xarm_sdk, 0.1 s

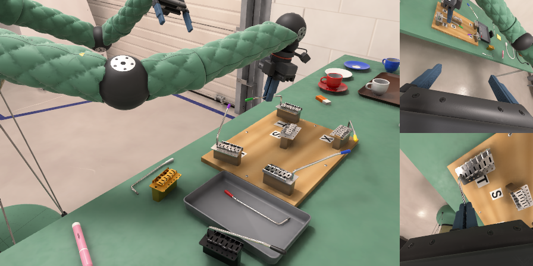R 1002 -230 83, -19 2 -98, 35 -93 -9, 4. L 763 59 244, 13 -78 -61, -84 -41 35, 110. Camera 606 -1135 529, 17 84 -51, 98 -20 0
right.set_servo_cartesian([1002.3, -229.9, 82.7, -175.0, 10.0, 21.3])
right.set_gripper_position(28)
left.set_servo_cartesian([763.4, 59.3, 243.6, 150.3, -45.6, -42.0])
left.set_gripper_position(850)

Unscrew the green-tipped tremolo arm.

right.set_servo_cartesian([1003.0, -229.7, 99.8, -174.9, 10.0, 21.3])
right.set_gripper_position(0)
left.set_servo_cartesian([763.5, 59.3, 243.5, 150.3, -45.7, -42.0])
